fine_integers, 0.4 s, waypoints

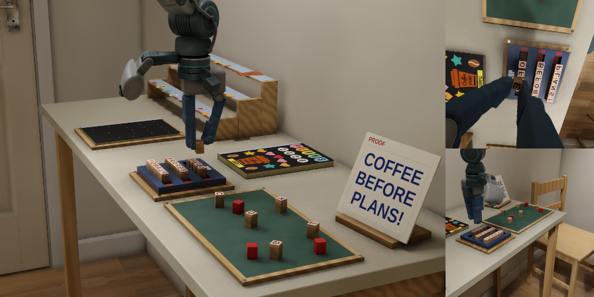R 706 152 71, -1 0 -100, -87 49 0, 15. Camera -233 -922 502, 66 69 -30, 73 -69 0
70604,15174,7105,15843,-27054,-6,1479

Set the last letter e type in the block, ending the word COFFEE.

71302,19940,5710,18023,-25721,-2,1096
